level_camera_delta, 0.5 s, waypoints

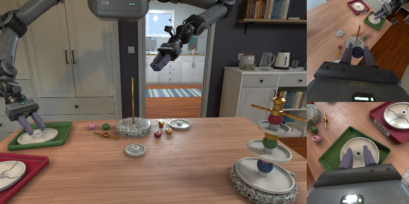R -438 311 636, 66 64 -39, -50 0 -86, 34. L 15 93 807, -59 64 -49, -64 0 77, 33. Base. Camera 1186, 0 30 95, 100 -1 0

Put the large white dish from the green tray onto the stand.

R506516497500500500478 L500500500500500500479 B500500500
